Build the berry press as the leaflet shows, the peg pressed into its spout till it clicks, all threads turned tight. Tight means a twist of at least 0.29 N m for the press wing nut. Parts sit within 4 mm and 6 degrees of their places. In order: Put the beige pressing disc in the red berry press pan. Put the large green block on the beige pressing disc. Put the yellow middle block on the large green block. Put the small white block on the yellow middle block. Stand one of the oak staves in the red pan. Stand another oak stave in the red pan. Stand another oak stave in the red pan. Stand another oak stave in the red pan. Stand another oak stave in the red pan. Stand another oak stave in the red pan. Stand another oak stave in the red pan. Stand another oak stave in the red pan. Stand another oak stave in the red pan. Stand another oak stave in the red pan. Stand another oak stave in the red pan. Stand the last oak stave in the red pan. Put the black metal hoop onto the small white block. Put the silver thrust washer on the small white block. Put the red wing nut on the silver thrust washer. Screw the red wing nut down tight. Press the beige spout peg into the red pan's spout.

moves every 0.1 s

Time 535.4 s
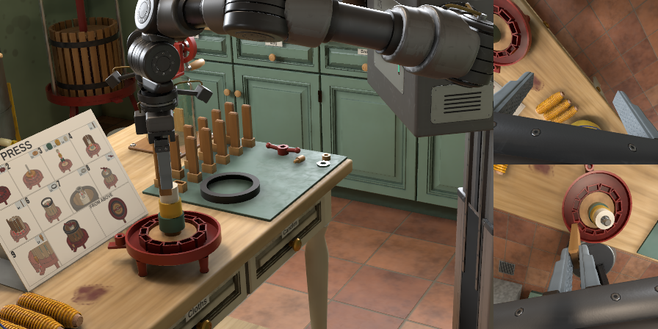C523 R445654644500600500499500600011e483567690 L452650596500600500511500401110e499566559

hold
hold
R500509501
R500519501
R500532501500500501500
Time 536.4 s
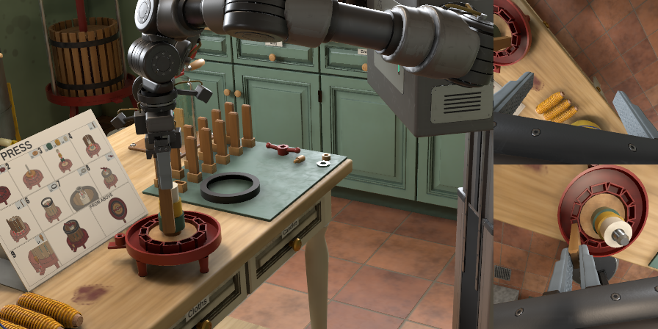C523 R444678644499600500499500600011e480583689 L452650596500600500511500401110e499566559

R500518501
R500513501
R500512500
R500513500
R500514500
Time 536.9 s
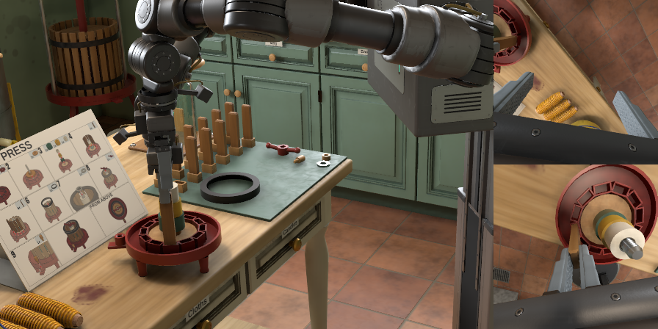C523 R444686644499600500499500600011e480589688 L453650596500600500511500401110e499566559

R500513500500500500523
R500508500
hold
hold
R501499500
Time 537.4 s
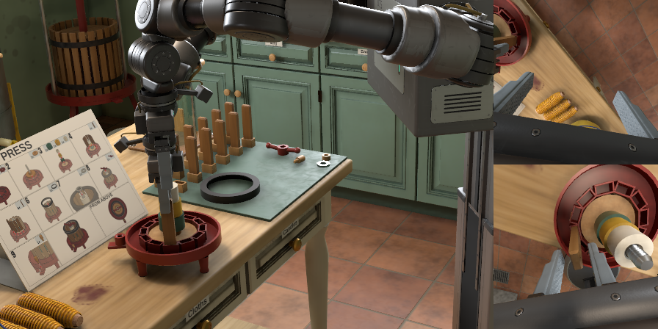C523 R444690644499600500499500600034e480592688 L453650596500600500511500401110e499566559

hold
hold
hold
R500489500
R500477500
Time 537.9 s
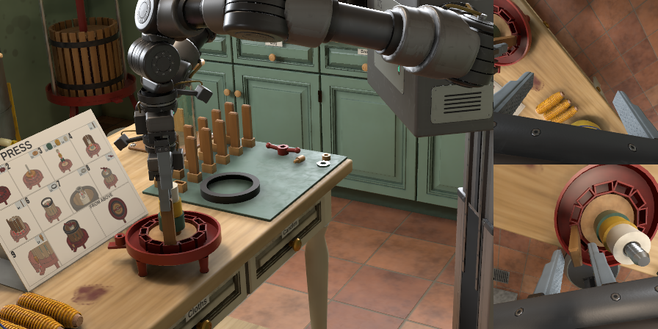C523 R444687644499600500499500600034e480591688 L452650596500600500511500401110e499567559

R500462502
R500453506501501500500
R497454515500502500500
R495463527500503500500
R492481542500506499500
